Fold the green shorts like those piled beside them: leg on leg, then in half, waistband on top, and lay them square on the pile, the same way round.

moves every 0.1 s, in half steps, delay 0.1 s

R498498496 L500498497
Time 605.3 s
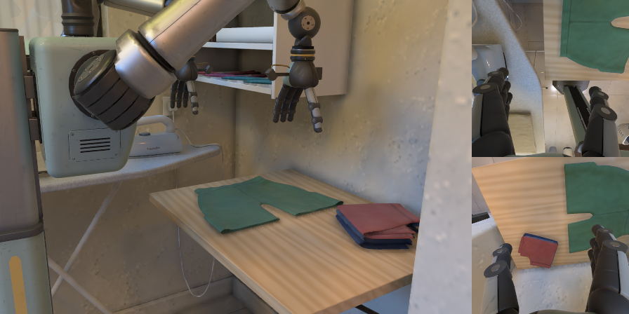C515 R540546520501600500455500589126t500425645i523574647m500574647r477574647e512462450 L460551605500600500545500411126t500576645i523426647m500426647r477426647e385461607

Li500498499r500498499
Li500490495r500490495
L497498497i500486493r500486493
Li500480489r500480489
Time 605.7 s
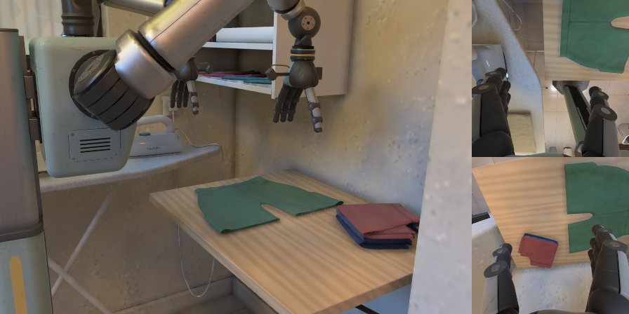C515 R540546520501600500455500589126t500425645i523574647m500574647r477574647e512462450 L460551605500600500545500411126t500576645i523421644m500426647r477421644e385461607

R499500499 Li500485491r500485491
Li500487491r500487491
Li500491493r500491493
hold
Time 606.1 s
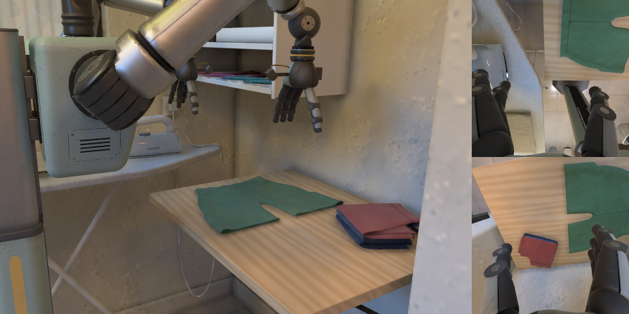C515 R540546520501600500455500589126t500425645i523574647m500574647r477574647e512462450 L460551605500600500545500411126t500576645i523401633m500426647r477401633e385462608

hold
Ri500503499r500503499
Ri500511495r500511495
Ri500517491r500517491
Ri500521487r500521487
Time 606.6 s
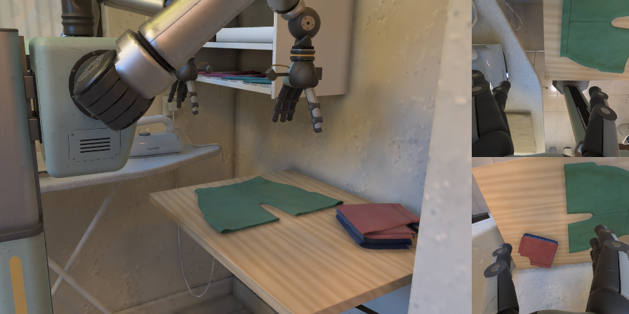C515 R540546520501600500455500589126t500425645i523580644m500574647r477580644e512462450 L460551605500600500545500411126t500576645i523399630m500426647r477399630e385462608

Ri500516489r500516489
Ri500511492r500511492
Ri500507495r500507495
Ri500505496r500505496
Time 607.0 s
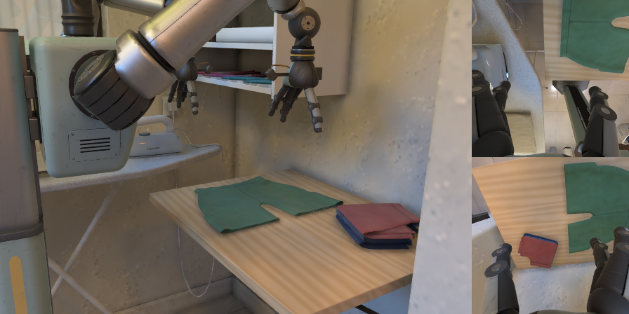C515 R540546520501600500455500589126t500424645i523599632m500574647r477599632e512462450 L460551605500600500545500411126t500576645i523399630m500426647r477399630e385462608

hold
R498502496 L500502497
R498512496i500502498r500502498e500514503 L500512497e506512500
R500526497e500530503 L498524496e504528498
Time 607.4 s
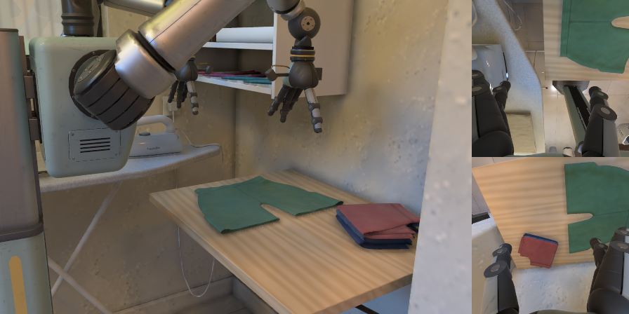C515 R540546520501600500455500589126t500424645i523600631m500574647r477600631e512462450 L460552605500600500545500411126t500576645i523399630m500426647r477399630e385462608

R500538497e500542503 L497536497e504540498
R499544499e503546503 L499544499e504544501
R497552497i500503497r500503497e506550503 L500552497e507546504
R500546497e503546503 L500546497e506542503
